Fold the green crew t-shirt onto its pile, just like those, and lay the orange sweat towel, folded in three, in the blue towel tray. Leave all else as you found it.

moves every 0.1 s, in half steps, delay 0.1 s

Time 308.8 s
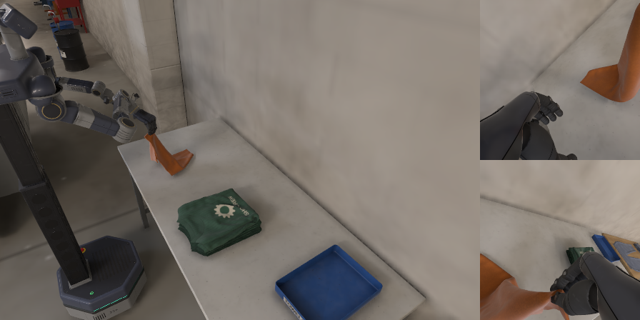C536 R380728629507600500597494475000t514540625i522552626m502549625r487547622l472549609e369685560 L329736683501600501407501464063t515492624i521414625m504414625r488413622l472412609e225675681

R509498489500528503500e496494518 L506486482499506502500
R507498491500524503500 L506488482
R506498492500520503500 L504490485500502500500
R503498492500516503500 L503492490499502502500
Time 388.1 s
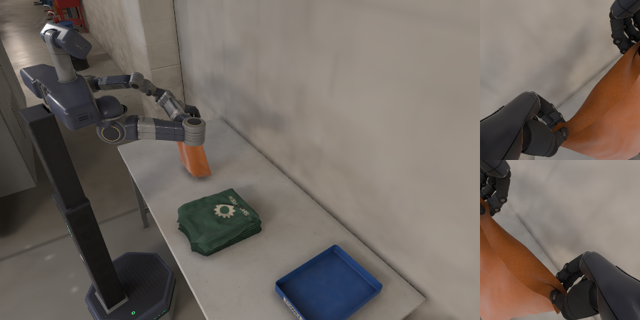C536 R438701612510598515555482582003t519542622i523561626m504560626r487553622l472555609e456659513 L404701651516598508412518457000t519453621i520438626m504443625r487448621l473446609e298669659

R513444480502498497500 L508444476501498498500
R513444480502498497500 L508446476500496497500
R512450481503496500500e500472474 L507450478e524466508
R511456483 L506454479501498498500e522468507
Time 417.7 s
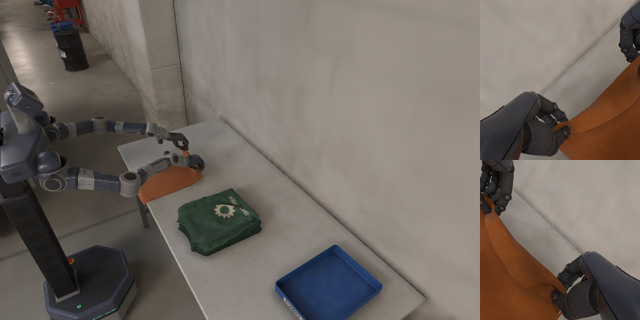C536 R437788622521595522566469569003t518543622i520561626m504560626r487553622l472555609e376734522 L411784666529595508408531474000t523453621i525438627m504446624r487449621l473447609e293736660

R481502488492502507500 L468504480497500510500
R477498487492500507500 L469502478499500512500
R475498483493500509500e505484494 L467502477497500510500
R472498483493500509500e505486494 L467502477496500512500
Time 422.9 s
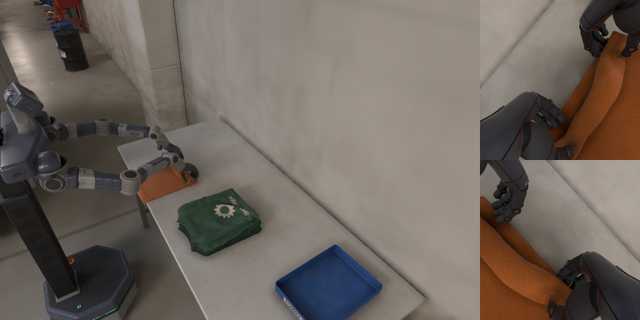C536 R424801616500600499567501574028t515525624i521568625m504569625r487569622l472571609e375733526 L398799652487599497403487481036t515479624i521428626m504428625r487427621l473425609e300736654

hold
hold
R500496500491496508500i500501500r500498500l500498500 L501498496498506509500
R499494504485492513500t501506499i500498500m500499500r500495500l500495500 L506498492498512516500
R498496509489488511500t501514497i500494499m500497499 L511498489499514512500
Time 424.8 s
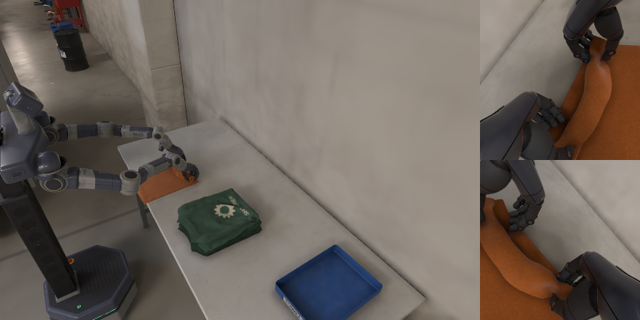C536 R425802617499600499560501580015t516533624i521562625m504563625r487560622l472562609e374735528 L400801650486599499401486491040t515481625i521426625m504426625r487426621l473423609e303737651

R493502492t500495500i501505500m500504500r500507500l500507500 L491500498501498496500t500505499i500494500m500493500r500497500l500497500
R493502492t500491500i501511500m500510500r500510500l500511500 L491500498t500504499i500494500m500493500r500497500l500497500e492498507
R493502492500502500500t500496501i501508501m500506501r500506500l500505500 L491500498500500497500t500503500i500493500m500493500r500496500l500496500e493498509
R493502492t500492500i500513500m500511500r500509500l500508500e502494497 L494498498499500494500m501494500r500496500l500496500
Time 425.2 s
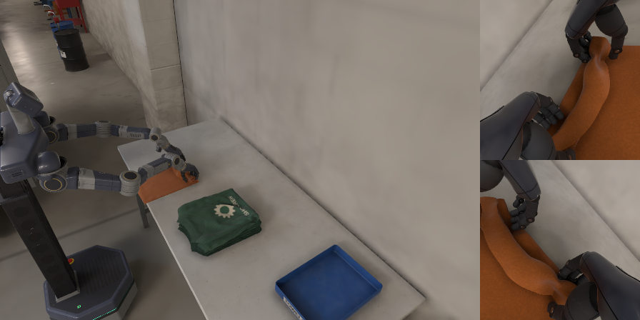C536 R424802616499600499561502580033t515523624i521571625m504572625r487570622l472574609e374735526 L399801649489599499401489490052t515486624i521419625m504419625r487421621l472419609e300737653

R494500495t500496500i500509500r500504500l500503500 L493500499499498494500t500503500i500494500m501493500r500495500
R494500495t500493500i500512500m500511500r500507500l500506500 L491502498501498496500l500497500
R494502495500502500500l500504500 L491502498501498496500t500504500i500494501m500494501r500496500l501498501
R495500493t500494500i500509500m500508500r500506500l501505500 L491500498501500493500
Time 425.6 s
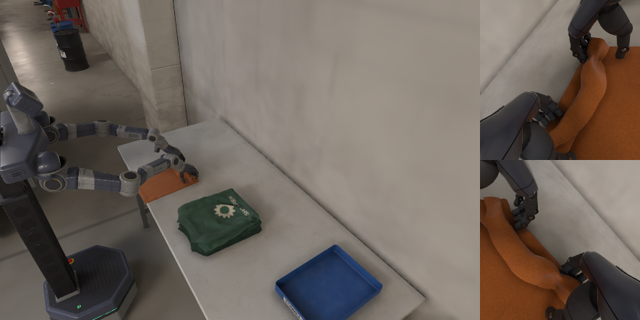C536 R423802615499600499561502579051t515516624i521582625m504582625r487578621l472580609e375734524 L398801649494600499401494489061t515489624i521413625m504413625r487416621l472415609e297738656

R495500493t500495500i500507500m500507501r500505500l500505500 L491502498501500493500t500505500i500495500m500495500r500496500l501499500
R495500493t500495500i500507500m500507501r500505500l500506500 L491502498501498496500m500496500l500496499
R494502495t500494500i500507500m500506500r500505500l500506500 L494502498501500496500t500505500i500497500m500495500r500496500l499494498
R492502494500502500500m500505500r500504500l501502500 L494500498500500497500i500498500m500497500
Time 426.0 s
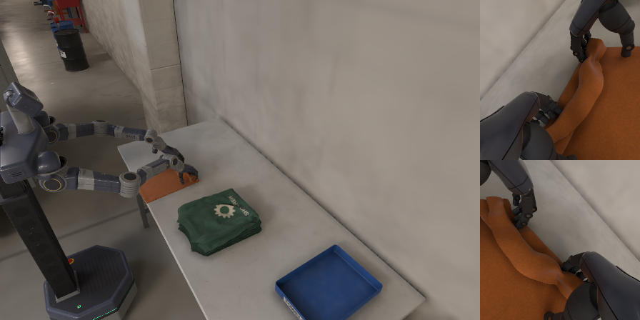C536 R422802614499600499562501579065t514510625i521590625m504590625r487584621l472587609e375734523 L397801649498600500401498489072t515494624i521408625m504408625r487411621l473411609e294740658

Ri500503500m500503500r500503500l500501500 L493500499
R497500495i500500499m500501500l500501500 L494500498i500501500
Ri500498500m500499500 Lm500501500
Ri500497500m500497500 Li500502500m500502500
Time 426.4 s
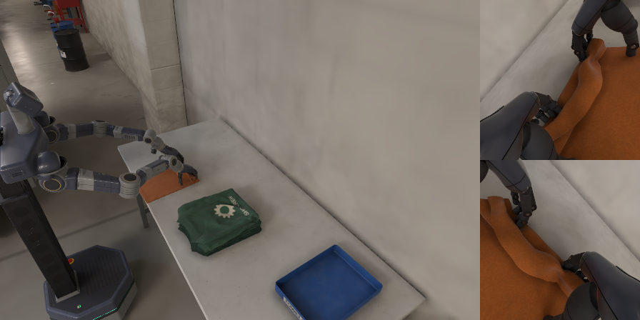C536 R421802613499600500562501578072t514506624i521593625m504593625r487588621l472590609e375734521 L396802649499600500401499489076t515497624i521406625m504406625r487409621l473411609e293740658

Ri500496501m500496501 Li500503500m500503500
Ri500496501m500496501
Ri500496501m500496501 Li500502500m499502500
Ri500496500 L497500500i500502500
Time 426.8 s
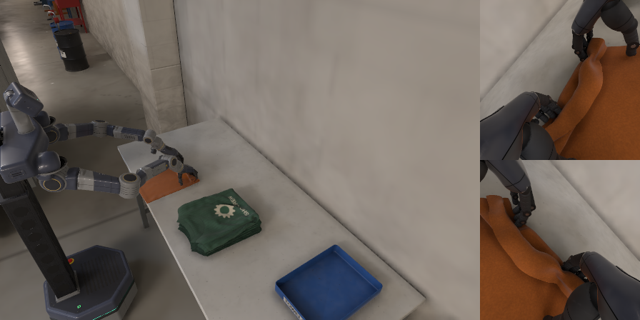C536 R421802613499600500562501578067t514506624i521588625m504588626r487588621l472590609e375734521 L396802649499600500401499489073t515497624i521409625m504409625r487409621l473411609e293740658

Rm500497500 Lm500502501
Ri500497500
hold
Li500501501
hold
R497498500t501501500m500499500r500499500l500499500 L497498498t501497500i500503500r500507500l500503500
R497494500 L497492498t501492501i500505500m500502500
R498486499t500502500r500494500l500494500 L497486500t500496500i500503500m500504500r500503500l499499500
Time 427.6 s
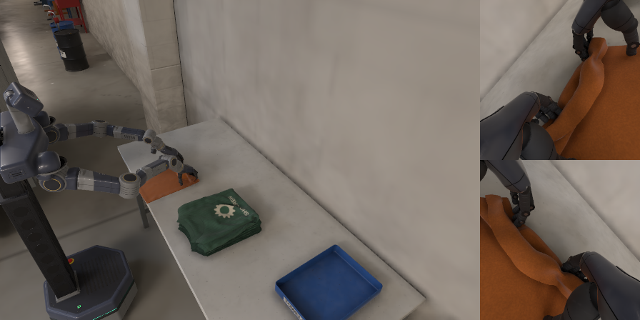C536 R421802613499600499562501578065t515507624i521586625m504587625r487588621l473588610e376734522 L396801649499600500401499489070t515496624i521412626m504410626r487412621l473414610e293740659

R498478499t500509500i500495500m500497500r500494500 L497478500t500491500i500503500m500503499r500503500l499499499
R500476500t500501500i500499500m500499500l500498499 L498474499t500500499m500503500r500501500l499497499
R500478500t501511499i500494499m500496499r500497500l500499499 L500476497t500495500i500503500m500502500r500505500l500503499
R500482503502500501500t500501500i500498500m500497500r500499500l500501500 L500484497498498499500t501486499i500509500m500506500r500505500l500505499
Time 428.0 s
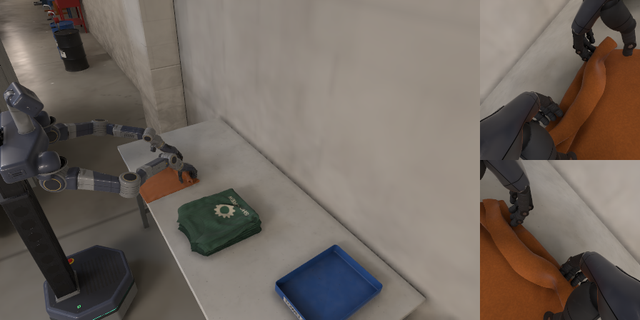C536 R422798613499600499562501578058t515511625i521584625m504585625r487582622l473583609e376732521 L396797649499600500401499489060t515489624i521415626m504414625r488416621l473414610e293738660

R501488506503502505500t500506500i500497500m500498500r500497500l500497500 L501490498493496499500t500498500i500501500m500501500r500503500l500503500
R499492512505504509500t500510499i500494500m500496500r500499500l500499500 L504494501488494499500t500491499i500505499m500504499r500501500l500501500
R495494516507506511500t500501500i500499500m500499500 L507496501486492499500t499505500i500500499m500503500
R491494521510506510500t500504500i500496500m500497500r500499500l500499500 L511496499486492499500t500502500i500503500m500505500r500502500l500502500
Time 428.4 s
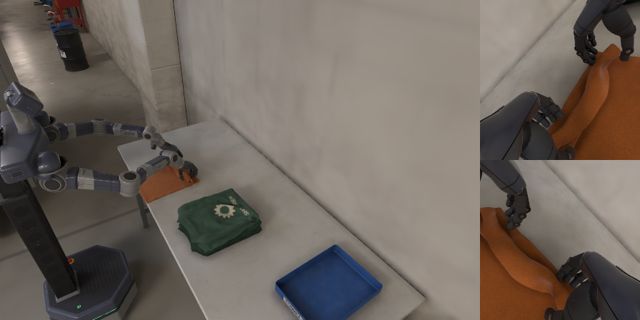C536 R422795616493600503564502576043t515521624i521577625m504581625r487580622l473581609e376733523 L397795649500600492401499484045t515481624i521421625m504419625r488420622l473418609e293739659

R489494524510504510500t500494500i500501500m500498500l500499500 L514496498488494499500t500499500m500501500l500502500
R489494527507504511500t500499500i500499500m500499500r500498500l500498500 L514496498488494499500t501490499i500505500m500501500r500504500l500503500
R489496527507504511500t500497500m500497500r500498500 L514496498487492500500t500498500i500501500m500501500
R489496527508504509500t500501500m499500500r500497500l500498500 L512496497487492500500t500492499i500506500m500505500r500504500l500504500
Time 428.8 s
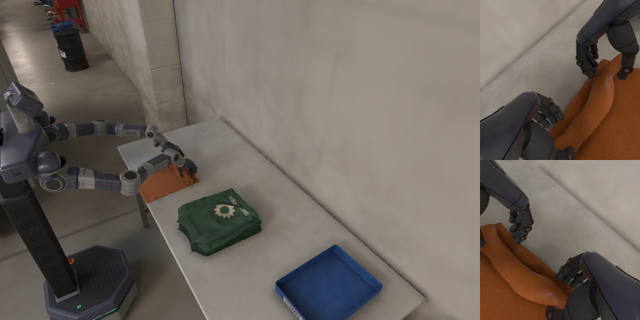C536 R419794622485598510567503575045t515518624i521577625m504579625r487578622l473580609e374734528 L401795648501598482402497479039t516477624i521424625m504421625r488423622l473421609e296739657

R490498523508506509500t500508500i500496500m500498500l500498500 L511498496487492497500t499503501i500502500m500503500
R491498518507506511500t500501500i500499500m500499500r500497500l500497500 L508498496488494499500t499500501i500504500m500505500r500504500l500504500
R493498512505504509500t500509499i500495500m500496500 L505500497490494500500t500501500i500501500m500501500
R494504508504502508500t500499500i500497500r500497500l500497500 L505504497490494503500t501489498i500506499m500503499r500504500l500504500
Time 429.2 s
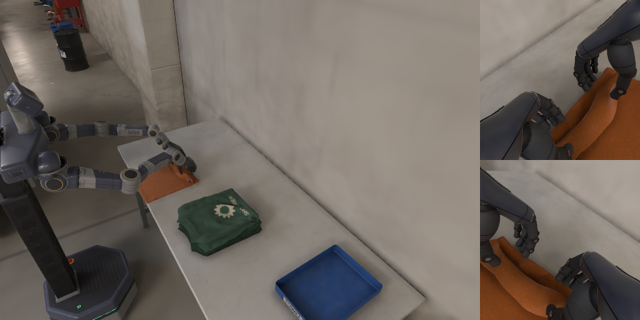C536 R418794627478596515569504572039t515522624i521575625m504576625r487575622l473577609e373735531 L403795648502596473403495475036t515478624i521428625m504426625r488427622l473425609e298740655

R498516503499502507500t500503500m500499500 L502514497493496505500t500499500i500501500m500502500
R498522503t500509498i500495499m500497499r500498500l500498500 L500518497496498505500t500493499i500504500m500502500r500503500l500503500
R497522500502500501500t500501500i500499500m500499500e495506513 L497518498498498503500t499503501i500501501m500502501
R494516498504500498500t500504500i500497500m500498500r500495500l500495500 L496514499t500497500i500502500m500501500r500504500l500504500
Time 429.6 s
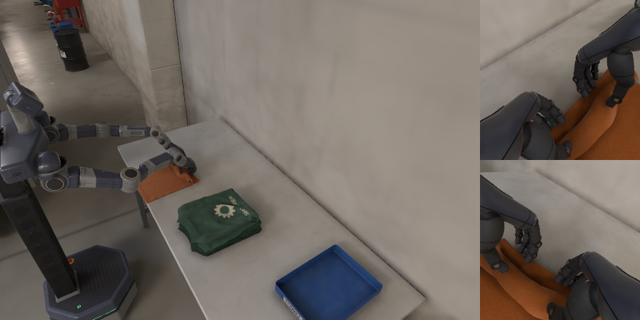C536 R417798628475596515569507572029t515528623i521570625m504573625r487572622l473575609e372737534 L404798647500595470404491473027t515472624i521431625m504428625r488430622l472428609e300741652

R497510495504500495500t500493502i500502501m500498501r500499500l500499500 L495510496t501490498i500505499m500503499r500504500l500504500
R497506498t500494501r500501500l500501500 L497506498500500500500t501490498m500503499r500504500l500504500
R498502499t500495500m500499500 Lt500495499i500503499r500503500
Lt500501500r500503500l500502500
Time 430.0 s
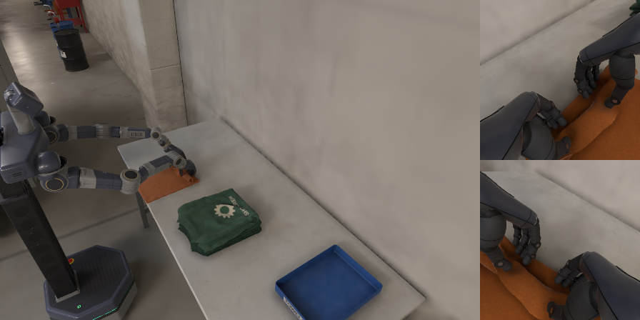C536 R417800628476596517569504572034t515522624i521571626m504571625r487571621l472574609e372738533 L404800647500595469404491472016t516464622i521436624m504431624r488435622l472433609e300741651

R497500498 Lt499503501i500499501l500502500
Rr500501500 Lt499504501i500498501m500500501
hold
Lr500501500l500501500
Lt500502501
R497500498504500498500 Lr500501500
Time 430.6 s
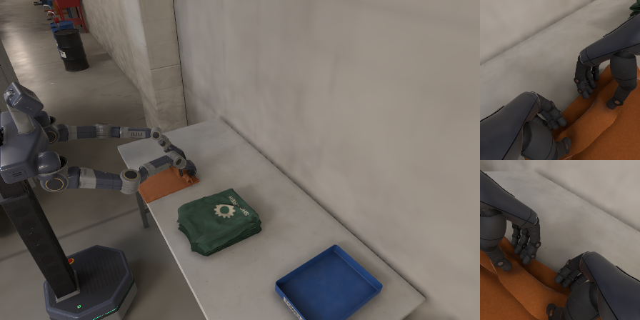C536 R417800628477596517569504572034t515522624i521571626m504571625r487572621l472574609e372738533 L404800647500595469404491472021t515469624i521435625m504432625r488437622l472436609e300741651

R495504496509500492500 L497500498500500503500
R497506495513500487500 Lr500501500l500501500
R497506495514500485500 L497500498500500500500m500501500
R494506495510500490500t499497501i500502500m500503501r500504501l500502500 L494502501501500496500t500501500m499500500l501500500
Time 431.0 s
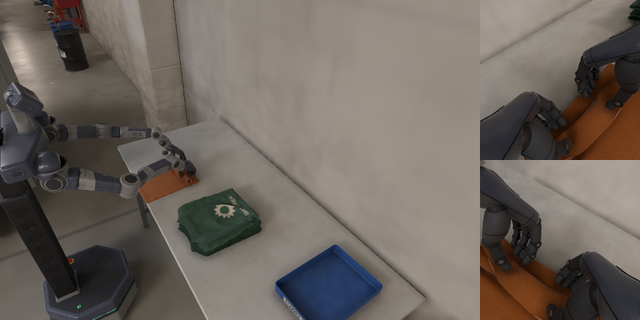C536 R417801628485595526569491572034t516522624i521571626m504571625r488572621l472574609e372741526 L404800647499595470404490472021t515469624i521434625m504432625r488438622l472437609e301741651

R491504495 L491502498502500491500t500504500i500498500m500499500r500496500l500496500e482508514
R491504495t499493500i500505499m500506500r500507500l500504500 L488502496503500490500t499509500i500493500m500495500r500490500l500490500e475510519
R491504495499500502500t499492501i500504500m500506500r500506500 L487502497503500490500t499510500i500492500m500494500r500490500l500490500e475512516
R492504494t499489500i500505500m500507499r500507500l500505500 L488502496503500490500t499510500i500493500m500494500r500491500l500491500
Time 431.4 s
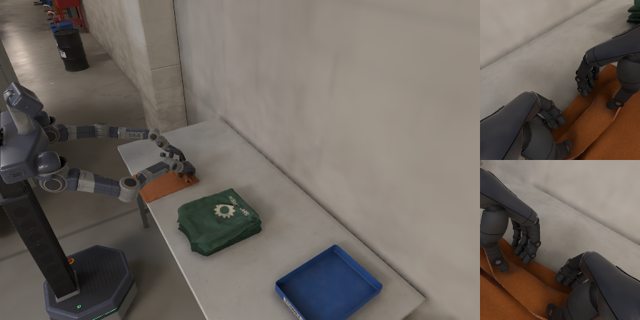C536 R416801627486595527569490572041t516521624i521576625m504577625r488578622l472578609e372742524 L402801647506596471404497472031t516475624i521429625m504429625r488430622l472428609e296743655

R493504492498500503500t499489500m500506499r500506500 L488502496502500491500t499511500i500495500m500494500r500493500l500493500
R492502491t499487500i500504500m500507500r500507500l500505500 L488502496502500491500t499513500i500494500m500494500r500493500l500493500
R492502494t498489500 L488504496502500491500t498513500
R492502494t498488500i500505500r500506499l500504500 L488504496503500492500t498513500i500495500m500495500r500494500l500494500
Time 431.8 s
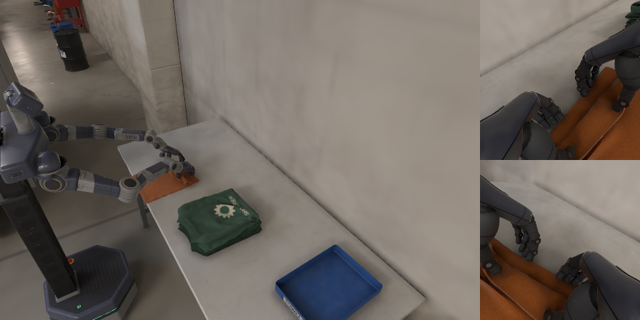C536 R415802626484595526569492572057t517510625i521580626m504585625r488585622l472583609e373742523 L401801646512595473404505472048t517485624i521422625m504421625r488421622l472419610e290746657

R493502492497500500500t497491499m500499500r500501500l500503500 L488504496502500494500t497511500r500496500
R493502492t497490499i500505500m500501500r500501500l501502500 L488506496t496513500i500495500m500495500r500495500l501496500
R493502492t496493499r500499500 L488506499l500497500
R493502492t496493499i500505500m500504500r500502500l501503500 L488506499t495512499i500494500m500495500r500495500l501498500
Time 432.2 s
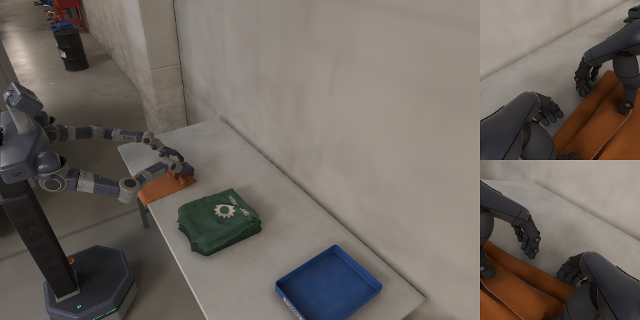C536 R414802625484595525569493572069t517502624i521586626m504586625r488587621l473587609e373742522 L399801645515595473404507472063t518494624i521416625m504416625r488415622l472413609e288747658

R493500492499500502500t495495499 L488508499t494510499i500496500l500498500
R495500493t495496499 L488506499t493508499l500498500
Rt495499500l499502499 L493506499l500498499
Rt495501500 L494506501502502501500t492504499
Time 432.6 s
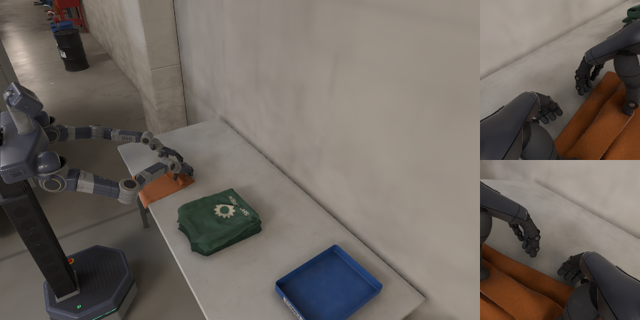C536 R413802624483595525570494571075t516499624i521589626m504588625r488589622l473589609e373742521 L398801645515595473404507472070t518498624i521413625m504413625r488412622l473411609e287748659

Rt495502500 Lt492503499
Rt495503500 Lt491502500
Rt495504500 Lt491502500
Rt495504500 Lt491501500
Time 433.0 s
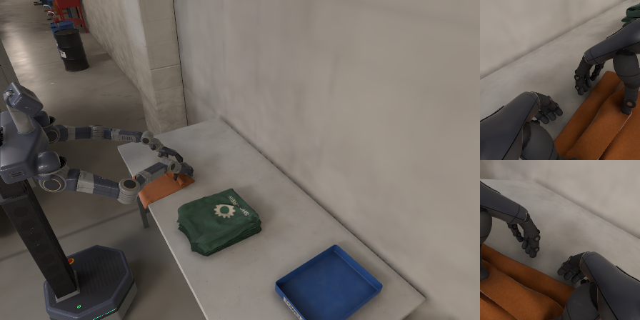C536 R413802624483595525570494571073t516501624i521589626m504589625r488589622l473588610e373742521 L398801644514595473404506472069t517497625i521413625m504413625r488412622l473414610e287748659

Rt495504500 L498508503t491501499
L498508503t491500499
Rt495503500
Lt491499499
Lt491498499
Rt495502500
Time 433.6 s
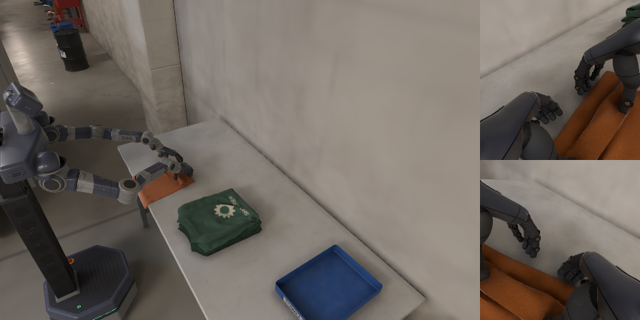C536 R413802624483595525570494571069t515505625i521589626m504589625r488589622l473588610e373742521 L398801644514595473404506472067t515495624i521413625m504413625r488412622l473414610e287748659

Lt491498499
hold
R502502497 L500506503t491498499
R507502495 L506506502t492498500
R511502493 L512506501t492498500
R513502490 L516506502t493498500
R514502488t495500499 L520508500t494498500
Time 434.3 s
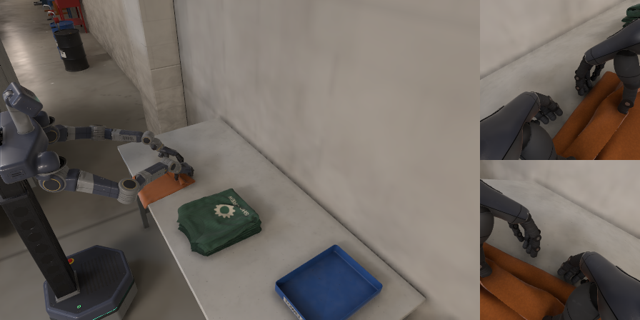C536 R414802623483595525570494571068t515506625i521589626m504589625r488589622l473588610e373742521 L400800644514595473404506472067t513495624i521413625m504413625r488412622l473414610e290747657

R515502487 L521508499
R517502488 L522506497t495497500
R517502488t495498499 L522506497t496497500
R514502488 L521508499t497497500
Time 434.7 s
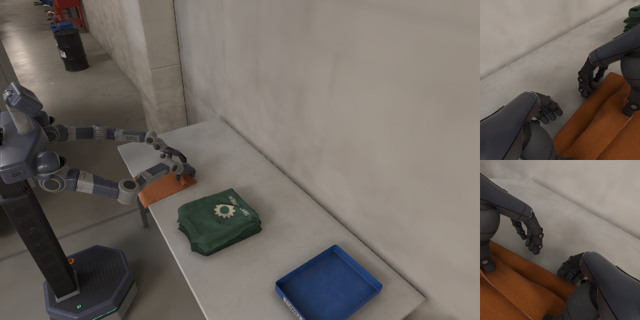C536 R417802621483595525570494571067t515507624i521589626m504589625r488589622l473588610e373743521 L405800644514595473404506472067t512495624i521413625m504413625r488412622l473413610e295746654

R514500488 L521506499t497497500
R514500488t495497500 L521506499t497497500
R517502488 L522506497t498496500
R517502488t495497500e502496504 L524506498
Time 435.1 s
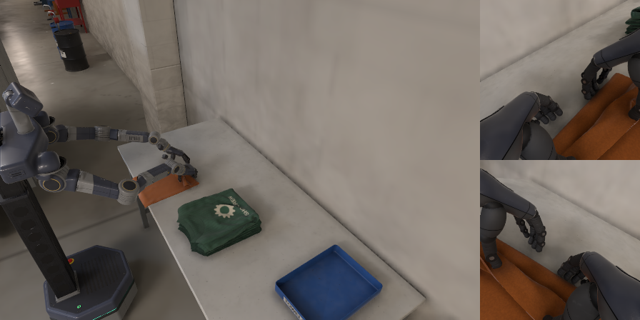C536 R420802619483595525570494571068t515505624i521589626m504589625r488589622l473588610e373743520 L410800643514595473404506472067t513494624i521413625m504413625r488412622l473413610e300744650

R514502488t495498500 L522506497
R514502488 L520506498t498497500
R510502490 L520506498
R509502492 L514506498
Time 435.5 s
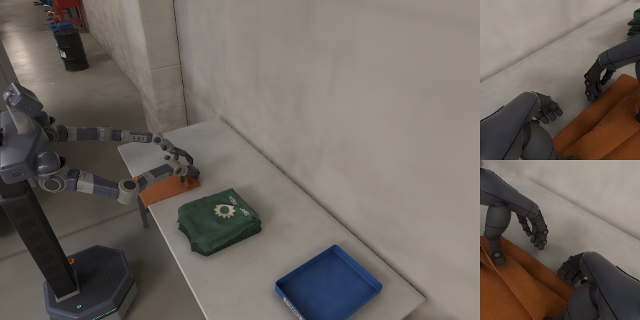C536 R424802617483595525570494571069t515505624i521589626m504589625r488589622l473588609e373742520 L415800643514595473404506473066t515494625i521413625m504413625r488412622l473413610e306742644

R509502492 L510506497
L506506499
hold
hold
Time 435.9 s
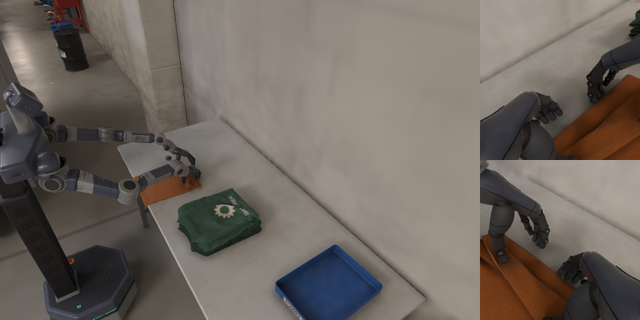C536 R425802617483595525570494571069t515505624i521589626m504589625r488589622l473588609e373742521 L417800642514595473404506473066t515494625i521413625m504413625r488412622l473413610e308742642

R497502498 L494506501
R496502499 L492506501
R493502499 L488506499
R490502497t496498500 L486506499
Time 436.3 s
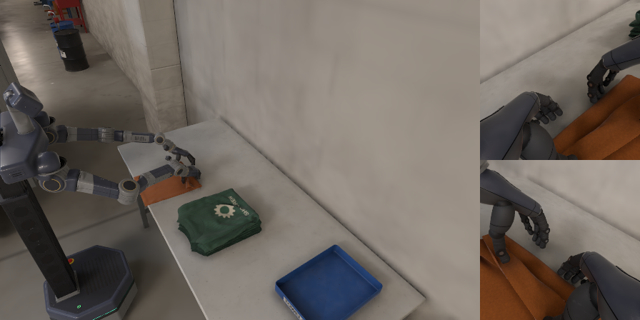C536 R424801617483595525570494571068t513505624i521589626m504589625r488589622l473588609e373742520 L416800642514595473404506472063t515491625i521413625m504413625r488412622l473413610e306742644

R490502497 L483506499t497500499
R488502499t498497500 L481506498
R486502499t499496499 L481506498t496504499e486500515
R486504499 L481504498500500500500t496506500e489500514
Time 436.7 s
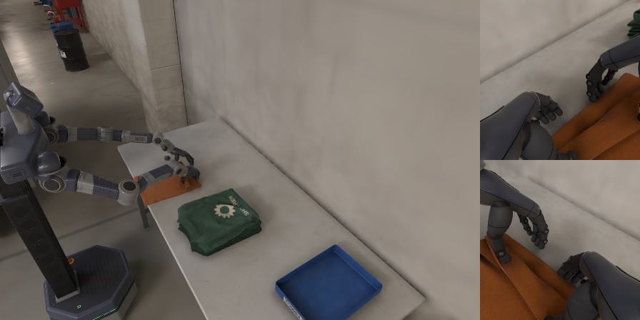C536 R423801616483595525570494571068t513506625i521589626m504589625r488589622l473588609e373742518 L414801642514595473404507472060t516488624i521413625m504413625r488412622l473413610e303743647

R487504500t500496499 L483504499t496507500
R488502499 L484506498t495507500
R488502499 L486504499
Rt499497500 L488504499t495506500
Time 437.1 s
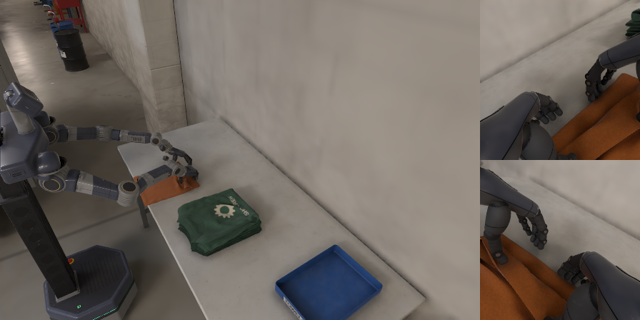C536 R420802616483595525570494572069t514504624i521589626m504589625r488589622l473588609e373742517 L411800641514595473404507472064t515492624i521413625m504413625r488412622l473413610e300743650

hold
Rt499497500
hold
Rt499498500
R496500499 L494504501
R495490496 L490494503
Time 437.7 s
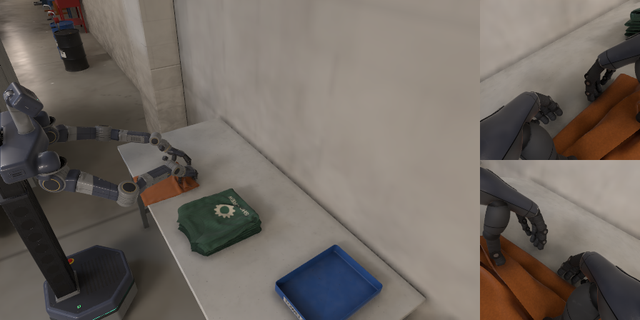C536 R420802616483595525570494572070t515504624i521589626m504589625r488589622l473588609e373742517 L411800641514595473404506472067t515494624i521413625m504413625r488412622l473413610e300744650

R493478492 L488482503
R490464490 L482466504
R485456486t500502500 L477458500t499500500
R482464481498500496500t501502500e507478472 L471464498504500498500t503498500
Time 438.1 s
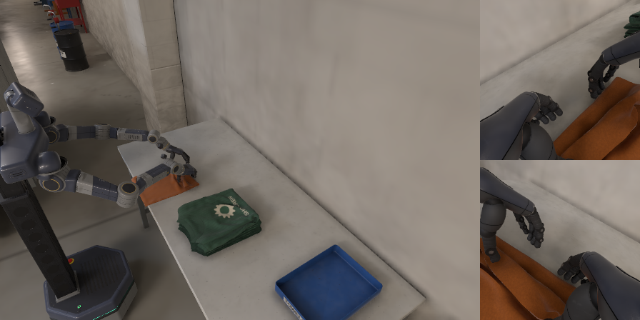C536 R418794614484596524570494571071t514503624i521589626m504589625r488589622l473588609e374740512 L407794642514595474404507472069t511497624i521413625m504413625r488412622l473413610e296742655

R477476477498500493500e505482468 L467476494507500498500t504497500
R471482475499500492500t501501500e503488467 L462484490508498499500
R467488471497500490500t500501500 L457488487510498500500
R465490467496502489500 L451490482511500499500e466496524
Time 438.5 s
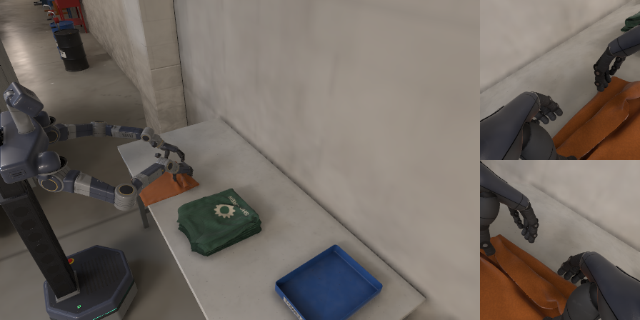C536 R413791609490597523569490571069t515504624i521589626m504589625r488589622l473588609e375737503 L400791641516597480405510472066t515494624i521413625m504413625r488412622l473413610e289742661

R462490465496502489500t500501500i500499500l500502499 L448492479511500499500e464498523
R457490464496500489500 L443492478511498499500e465504518
R456492463496500489500 L442494477511498499500
R455492460497502490500 L440494476511500499500
